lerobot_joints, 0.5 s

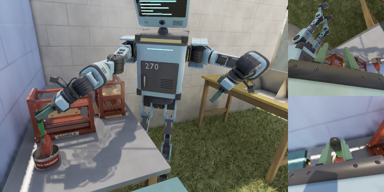R joints 92 -1 -97 1 39 -59 -102, 747 -374 1061, 49 -70 -53, -81 -58 1, 26. L joints 86 63 -67 93 114 -99 98, 417 330 1100, -22 -43 -88, 90 -44 -1, 42. Torso joints 511. Base. Camera 1234 171 1402, -90 -21 -37, -24 97 4
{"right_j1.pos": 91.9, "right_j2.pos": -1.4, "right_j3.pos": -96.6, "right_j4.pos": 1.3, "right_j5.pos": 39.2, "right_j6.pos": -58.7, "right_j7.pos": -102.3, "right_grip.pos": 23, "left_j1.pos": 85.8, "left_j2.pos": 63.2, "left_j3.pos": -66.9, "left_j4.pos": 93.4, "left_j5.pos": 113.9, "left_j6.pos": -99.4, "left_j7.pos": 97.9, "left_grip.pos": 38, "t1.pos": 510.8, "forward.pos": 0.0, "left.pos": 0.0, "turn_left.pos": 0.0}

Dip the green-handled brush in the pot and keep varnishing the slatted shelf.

{"right_j1.pos": 94.3, "right_j2.pos": -1.2, "right_j3.pos": -95.6, "right_j4.pos": 2.0, "right_j5.pos": 39.1, "right_j6.pos": -60.9, "right_j7.pos": -104.0, "right_grip.pos": 0, "left_j1.pos": 85.8, "left_j2.pos": 63.3, "left_j3.pos": -66.9, "left_j4.pos": 93.3, "left_j5.pos": 113.9, "left_j6.pos": -99.4, "left_j7.pos": 97.9, "left_grip.pos": 38, "t1.pos": 510.9, "forward.pos": -0.2, "left.pos": -0.1, "turn_left.pos": 0.0}
